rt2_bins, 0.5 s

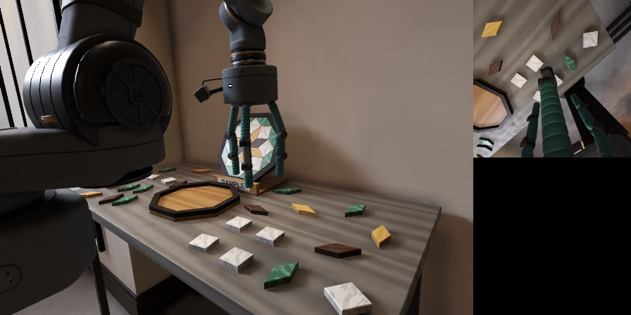R 452 -64 176, 1 0 -100, -4 -100 0, 90. Base. Camera 70 -389 317, 70 68 -21, 69 -72 -6

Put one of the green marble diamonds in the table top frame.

0 106 73 66 128 127 120 144 128 128 128
